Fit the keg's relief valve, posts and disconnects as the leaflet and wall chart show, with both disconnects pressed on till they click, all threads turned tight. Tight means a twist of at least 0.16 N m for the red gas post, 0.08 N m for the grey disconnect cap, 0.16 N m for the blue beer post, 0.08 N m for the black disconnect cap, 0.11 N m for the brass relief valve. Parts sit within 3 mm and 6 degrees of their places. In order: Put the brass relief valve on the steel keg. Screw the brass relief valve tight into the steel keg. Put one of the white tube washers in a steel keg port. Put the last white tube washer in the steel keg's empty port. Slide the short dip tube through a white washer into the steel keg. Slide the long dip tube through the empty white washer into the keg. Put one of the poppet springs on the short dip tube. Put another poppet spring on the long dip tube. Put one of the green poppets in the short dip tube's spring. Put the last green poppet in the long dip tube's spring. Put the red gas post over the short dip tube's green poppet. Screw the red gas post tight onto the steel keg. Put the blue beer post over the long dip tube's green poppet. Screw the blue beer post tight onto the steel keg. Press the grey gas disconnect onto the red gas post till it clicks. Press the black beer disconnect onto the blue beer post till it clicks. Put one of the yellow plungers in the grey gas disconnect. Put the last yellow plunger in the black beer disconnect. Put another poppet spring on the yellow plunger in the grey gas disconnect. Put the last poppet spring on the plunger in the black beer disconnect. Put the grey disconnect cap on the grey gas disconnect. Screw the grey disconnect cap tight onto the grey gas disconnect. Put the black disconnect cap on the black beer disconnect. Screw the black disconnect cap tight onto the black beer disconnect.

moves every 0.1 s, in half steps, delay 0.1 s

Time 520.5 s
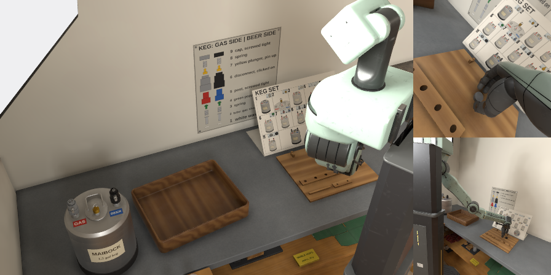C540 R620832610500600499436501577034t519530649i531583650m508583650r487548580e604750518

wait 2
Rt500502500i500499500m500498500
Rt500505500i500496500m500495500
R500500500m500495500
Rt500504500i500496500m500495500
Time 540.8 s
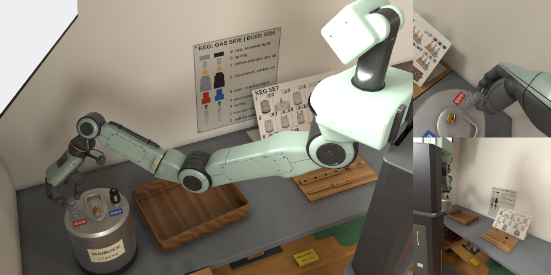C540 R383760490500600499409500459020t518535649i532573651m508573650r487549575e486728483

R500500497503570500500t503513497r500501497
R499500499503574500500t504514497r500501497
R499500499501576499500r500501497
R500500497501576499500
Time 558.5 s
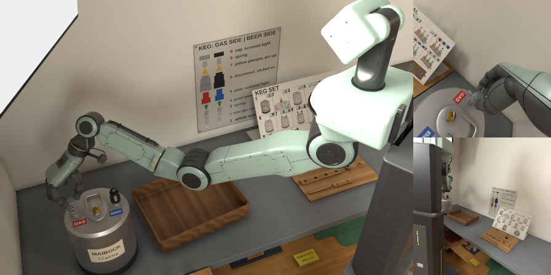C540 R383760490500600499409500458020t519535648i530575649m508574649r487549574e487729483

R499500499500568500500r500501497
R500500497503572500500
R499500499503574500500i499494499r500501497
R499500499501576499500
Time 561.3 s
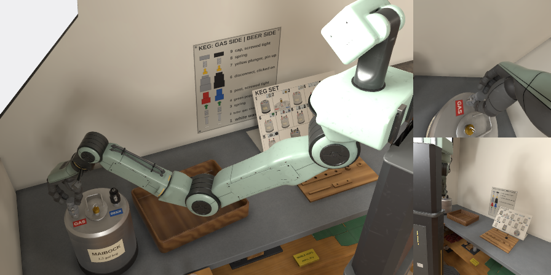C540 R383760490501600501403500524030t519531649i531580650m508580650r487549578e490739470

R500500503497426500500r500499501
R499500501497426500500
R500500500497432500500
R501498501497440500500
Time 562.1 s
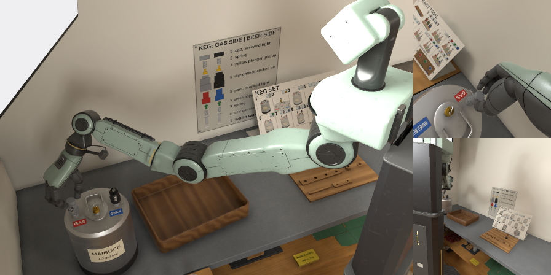C540 R383760490500600500427500432026t519533649i531578650m508578650r487548579e482719486

Rt500504500i500495500m500495500
R500498500500502500500t500499500i500499500m500495500
R500500500499520501500t501503499i500498499m500499499
R500500500500540500500t501508498i499496499m500498499r500500498
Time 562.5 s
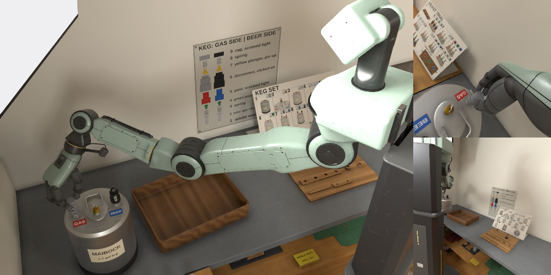C540 R383760490500600500426500433023t519533649i531576650m508574650r487548579e482718487

R501500499500548500500t501513497i499495498m499497498r500500496
R501500499500550500500t502514497i499494498m499495498
R500500500500560500500r500500496
R499500499500570500500i499493499m500495498r500500497
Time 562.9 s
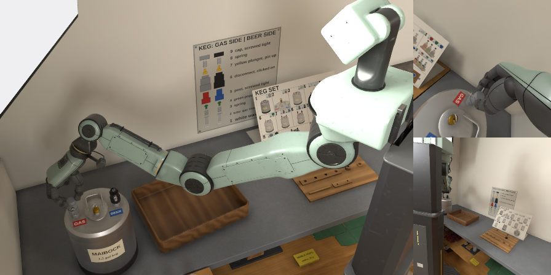C540 R384760490500600500406500465020t519536648i531575650m508574650r487548576e487730482

R499500499501572499500r500500497
R499500499501574499500r500501497
R499500499503576500500
R499500499503576500500i499494498r500501497
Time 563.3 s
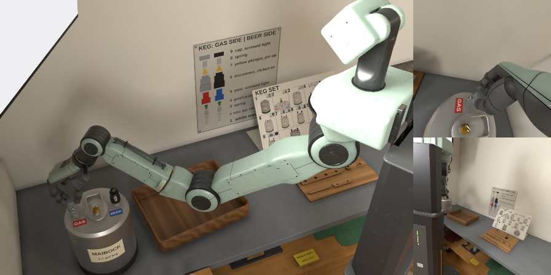C540 R384760490500600499402501521020t519536649i531574650m508574649r487549571e490738474

R499500499503576500500
R499500499501576499500r500501498
R499500499501576499500
R499500499501574499500r500502498
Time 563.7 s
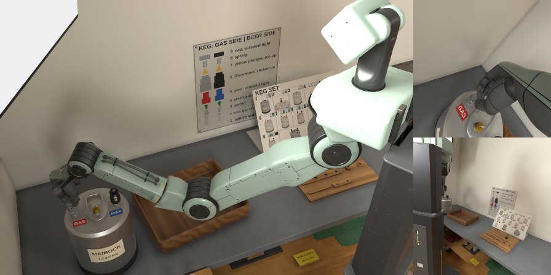C540 R384761490500600499436501576020t519536649i531574650m508574649r487550569e486735463

R499498499503566497500
R497498500503560497500
R497500500503556500500
R500498500503542500500t501507498i499497499m500498499
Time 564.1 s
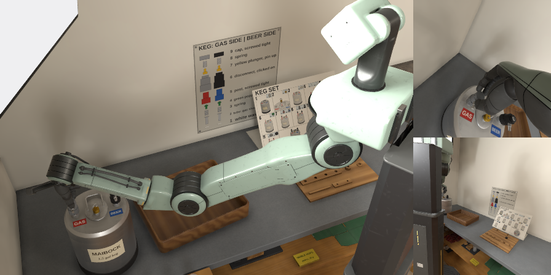C540 R384760490500600499473501596020t518535649i531574650m508574649r487552567e480726459

R500498500501524499500t501500500i500501500m500499500
R499500501t500499500m500501500
R500500500500502500500i500501500
R500500500500490500500t501500500i500501500m500501500
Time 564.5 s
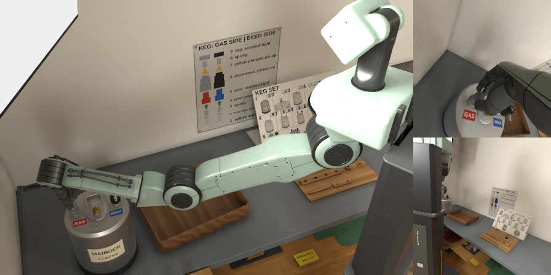C540 R383760490500600500489500599023t518533649i531575650m508575650r487552567e476717458

R500500500500468500500t501499500i500502500m500501500
R500500500500452500500t501496500i500504500m500504500
R501502501500448500500t500496500m500505500
R501500501500440500500t500498500
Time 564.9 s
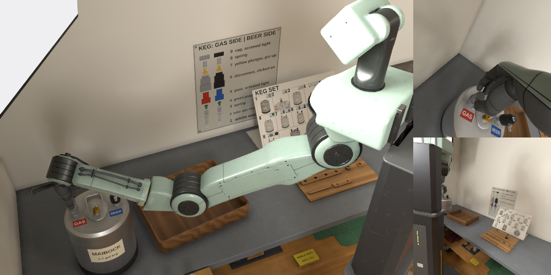C540 R383760490500600500458500591030t519530649i531579650m508579650r487552567e482729460

R501500501499430499500t500501500i500502500m500501500r500498505
R500500500497426500500t501501500i500501500r500496508
R499500501499426501500t501501500r500497508
R500500503499426501500r500499507
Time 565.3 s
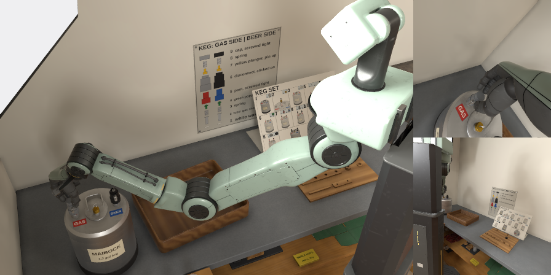C540 R383760490501600500421500561031t519531649i531581650m508580650r487548573e487736465

R501502501497424500500
R500500500497424500500r500500503
R500500500497424500500
R500500500497426500500
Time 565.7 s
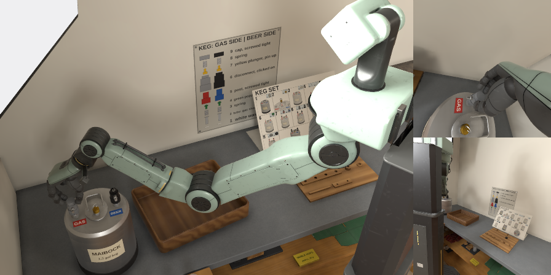C540 R383761490501600501400501499030t519531649i531581650m508580650r487548579e490737475

R500500503497428500500
R500498503497434500500
R500498500497442500500
R501500499497446500500
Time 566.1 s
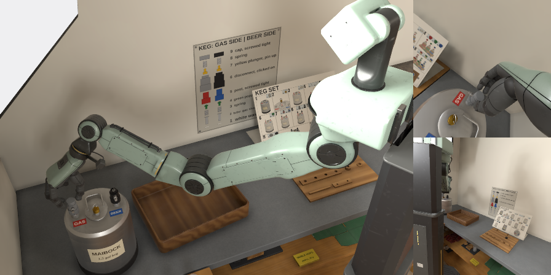C540 R383761490500600501411500455030t519531649i531581650m508580650r487548579e487730482

R500500500497452500500t500503500i500497500m500498500
R501498501499470499500t500506500i500494500m500495500
R501498501499488499500i500494500
Rt500502500i500494500m500495500
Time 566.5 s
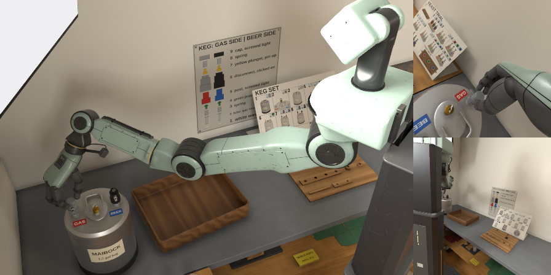C540 R384761490500600500428500430023t519535649i531576650m508576650r487548579e482718487

R500498497500500500500t500499500i500499500m500495500
Rm500498500
R500500500t501507498i499496499m500499499
R501500501500506500500t501512497i499494498r500500497
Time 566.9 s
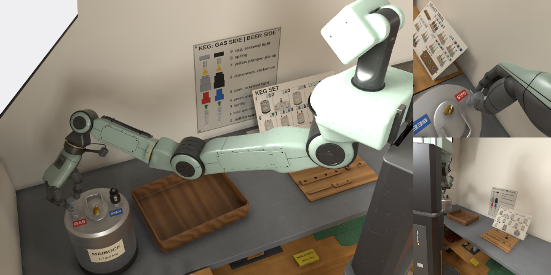C540 R383760490500600500428500430023t519533649i531575651m508574650r487548579e481717487

R501500501500524500500t501509498i499495499r500500496
R500500500500542500500m500498499
R500500500500548500500t501509498i499495498m500497498r500500496
R500500500500552500500t501510498i499494498m500496498
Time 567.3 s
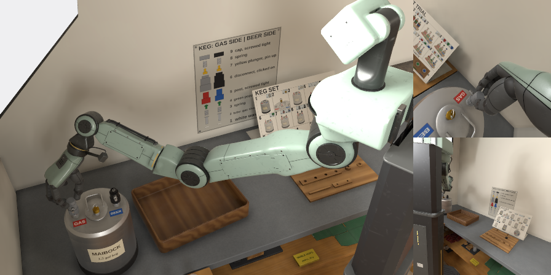C540 R384761490500600499412500452020t519535649i531574650m508575649r487548575e486728483

R500500500500562500500t502511498i499494498r500500497
R500500500503570500500t502512497i499493498r500501497
R499500499503574500500r500501497
R499500499501574499500r500501497
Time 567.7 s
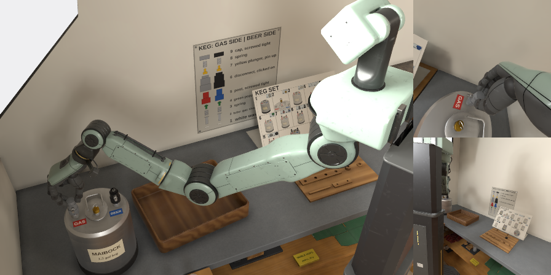C540 R384761490500600499400500502020t519535649i531574650m508574649r487549571e490738475

R499500499501574499500r500501498
R499500499503576500500
R500498500503576500500r500502499
R499498499501576499500
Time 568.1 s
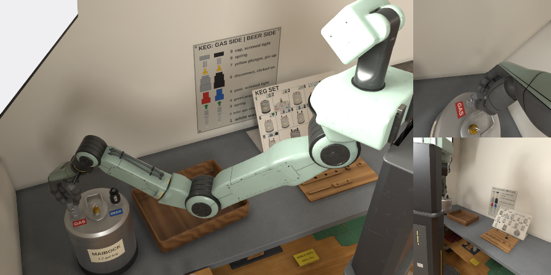C540 R384761490500600499418500557020t519536649i531574650m508574649r487550568e489738466

R497500500501576499500
R499498499501572499500
R499498499503564497500
R499498501503556497500
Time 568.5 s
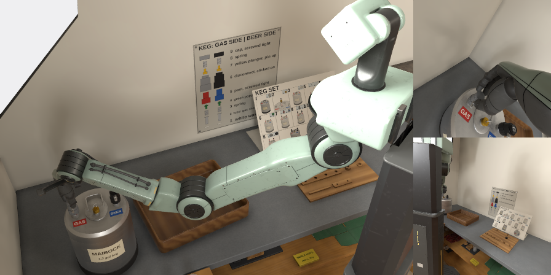C540 R384761490499600499455501589020t518535649i531574650m508574649r487551568e484732461

R500498500501552499500
R500498500501538499500
Rt504511498r500500499
hold
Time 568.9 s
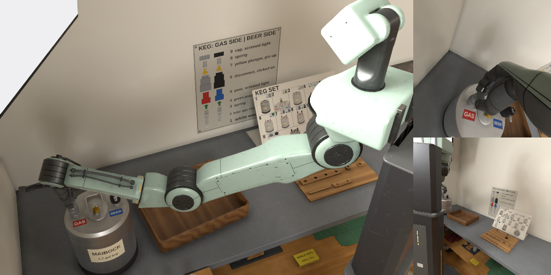C540 R383761490500600500486500599020t517535648i531574650m508575649r487551568e477719458

hold
R500498500500500500500
Ri499495499m500496499
R500498500500502500500t502505499i499498499m500498499
R500500500500506500500t500499500i500500499m500500499
R500500500i500501500m500501500
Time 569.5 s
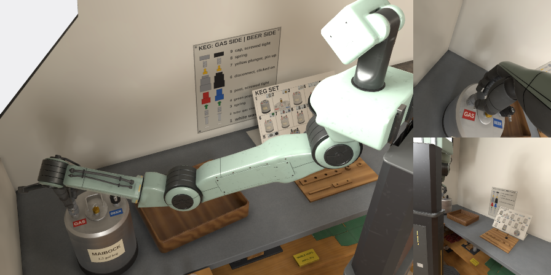C540 R384761490500600500487500599021t518535649i531574650m508575649r487551567e476717458

Rt500499500
R500500500500486500500i500501500m500501500
R500500500500464500500t501498500i500502500m500502500
R503500500500452500500t501495500i500504500m500505500
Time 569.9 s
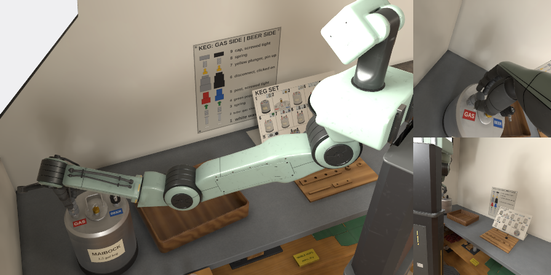C540 R383761490500600500480500598024t517533649i531576650m508577649r487551567e479723459

R503500500500450500500t500496500
R501502501500442500500t500499500i500503500m500502500r500499504
R499502501500432500500t501501500r500498506
R500500500499430501500t502504500i499498500m500499500r500497512
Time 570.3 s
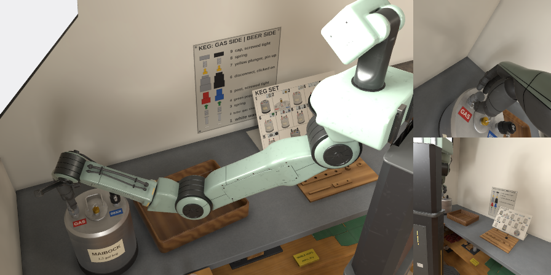C540 R384760490501600500446500584032t518529649i531579650m508581650r487551568e484732461

R501500501499450501500t501507500i499494500m500496500
R501500501497478500500t501507500
R500500500497494500500t500506500i500494500m500495501
Rt500500499i500499499m500496500
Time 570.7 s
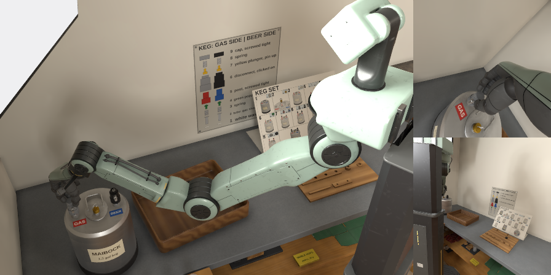C540 R384760490500600500419500559023t519535649i531576650m508577650r487548580e489738466

Ri500500499m500495500
Rt501510498i500495499m500498499r500500499
Rt501516497i499492499m500496498r500500496
Rt501513498i499494499m500498498
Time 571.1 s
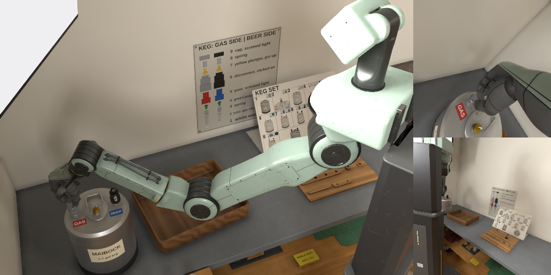C540 R384761490500600500419500559021t519534649i531575650m508575650r487548580e489738466

R500500500500502500500t501513497i499494498m500496498r500500496
R500500500500520500500t501514496i499493498m500495498r500500497
R500500500500540500500t501515496i499492498m500494498r500500497
R500500500501548499500t502515496r500500497
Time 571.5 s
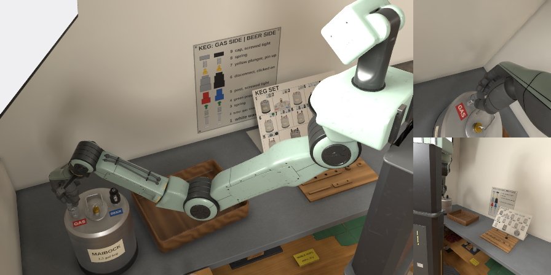C540 R384760490500600499423500564020t519536649i531574650m508576650r487548575e488737465

R501500501501548499500t504515496r500501497
R501500501501548499500t505514496r500501497
R501500501501550499500
R501500501501550499500t506516496i498492497m499493497r500501498
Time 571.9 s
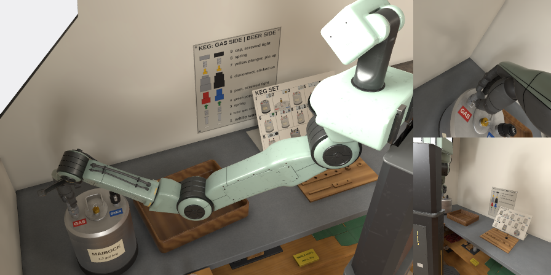C540 R384761490500600500456500590019t517537649i532573650m509576650r487549570e482728460

R501500501500548500500t506518495i498491497m499492497r500501498
R501500501500530500500t507520494i497490496m499491496r500501498
Rt506516496i498492497m500493497r500501499
R503498503500498500500t502506499i499497499m500497499r500500501
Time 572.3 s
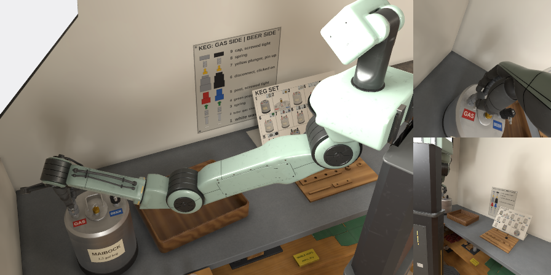C540 R383761490500600500482500598018t517537649i531573650m508576650r487550568e478720458

R503500503500492500500t500499500i500501500m500501500
R501500501
Rt500500499i500501500m500502500
Rt500500499i500501500
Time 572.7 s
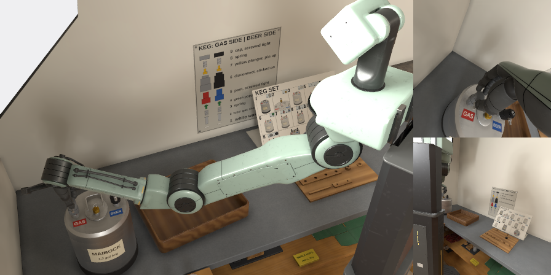C540 R384761490500600500479500598022t516534649i532575650m508576650r487550569e478722458

Rt500498500i500503500m500503500
Rt501495500i500508500m500506500r500499503
Rt502495500i499507500m500504500r500499506
Rt502498500i499504500r500499507
R500500500500496500500t502500500i499500500r500499506
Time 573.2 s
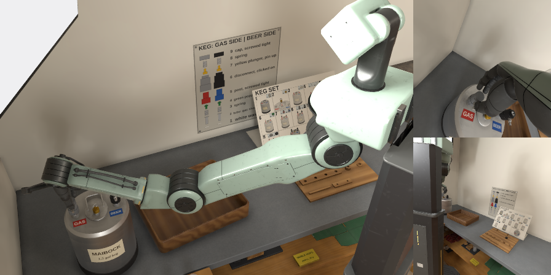C540 R384761490500600500479500598033t517530649i532582650m508582650r487549572e478722458

R500500500500476500500t501501500r500499504
R500500500500452500500t501501500r500500503
R503500500500442500500
R501500501500434500500
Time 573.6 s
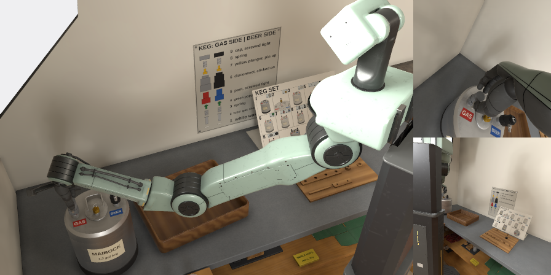C540 R384761490500600500455500589033t519530649i531582650m508582650r487548579e484731461

R501500501499426501500
R501500501499438501500
R500500500499470501500
hold
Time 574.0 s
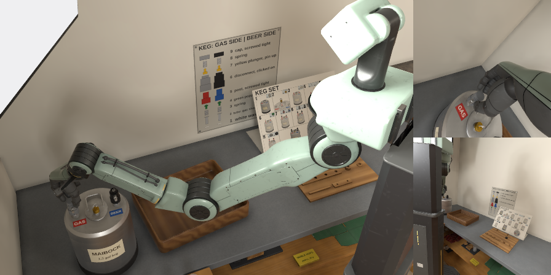C540 R384761490500600500421500561032t519530649i531582650m508582650r487549579e489738465

R500500500500500500500
Rt500503500i500496500m500497500
Rt500505500i500495500m500495500
Ri500494500m500495500
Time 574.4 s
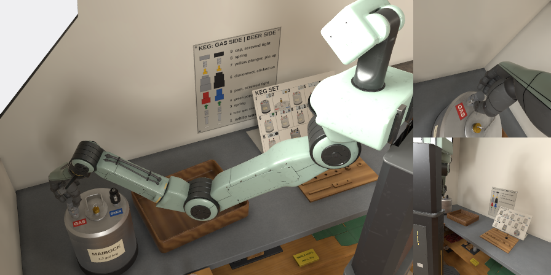C540 R384761490500600500419500559031t519531649i531581650m508582650r487549579e489738466

Rt500504500i500494500m500495500
Rt500499500i500494500m500495500
Ri500499500m500495500
Rt500504499i500497499m500499499
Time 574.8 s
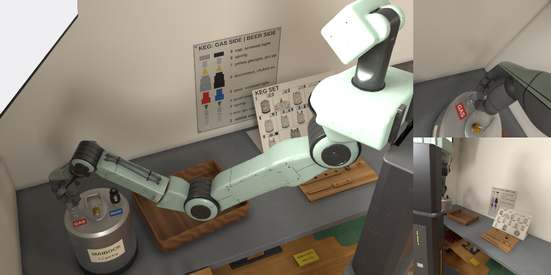C540 R384760490500600500419500559022t519533649i531575651m508575650r487549579e489738466

Rt501512497i499494498m500497498r500500498
Rt502518495i499491497m500495497r500500496
Rt501513497i499493498m500495498
Rr500500496
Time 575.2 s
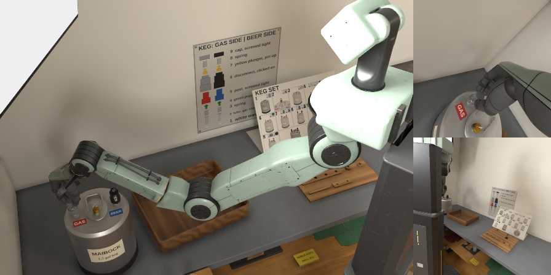C540 R384761490500600500419500559020t520536648i531574650m508574649r487549577e489738466

Ri498493498r500500497
Rr500500497
Rr500501497
hold
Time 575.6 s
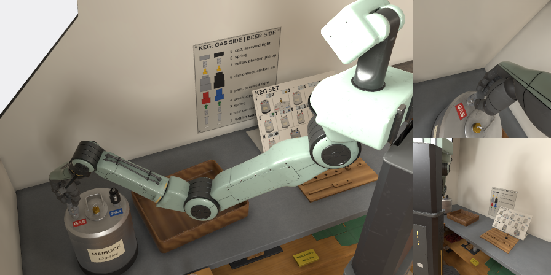C540 R384761490500600500419500559020t520535648i531574650m508574649r487549573e489738466

Rr500501497
hold
R500500500499510499500r500501497
R500500500499530499500
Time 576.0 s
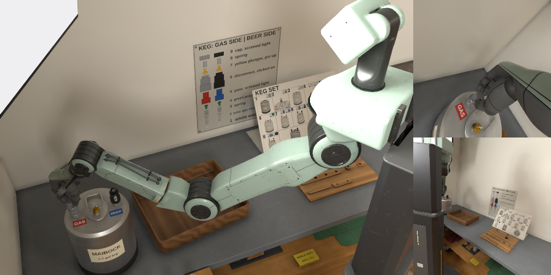C540 R384761490500600500420500560020t519535648i531574650m508574649r487550569e488738466

R500500500500544500500
R500500500501548501500
R501500501501550499500t505513497r499501500
R501500501501550499500t507514497i499493498m499493498
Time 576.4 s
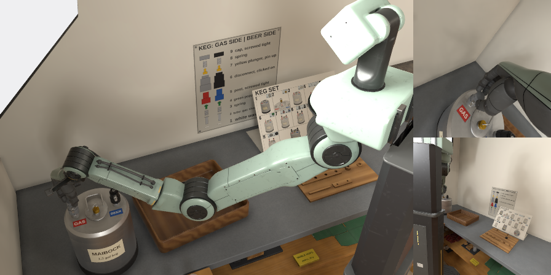C540 R383761490500600499440500580019t516536648i531573650m509575650r487551568e486734462

R501500501501550499500t508516496i499492497m499492497
R501500499500550500500t509518495i498491497
R501500501500540500500
R501498501501520499500
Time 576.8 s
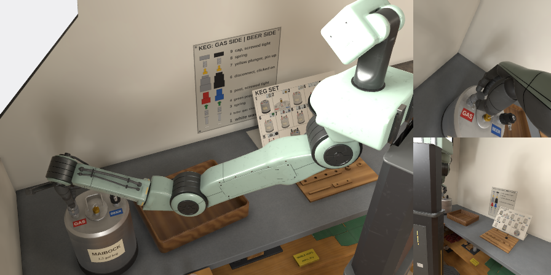C540 R384761490500600500474500597019t516536648i532573650m508575650r486552568e479724459

R501498501501502499500t505510498i499495499m500496499
R501500501500494500500t499501500i500499500m500499500
R501500501500492500500t498500500i500501500m500501500
Rt499500500
